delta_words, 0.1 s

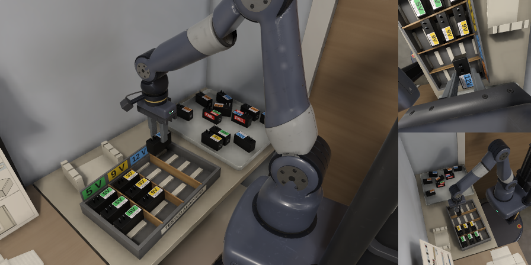R -102 549 685, 2 100 0, -79 1 61, 31. Base. Camera 705, 2 62 79, 100 -3 0

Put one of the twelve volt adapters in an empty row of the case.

R left 37 down 22 near 9 ccw 1 close 9 B500500500
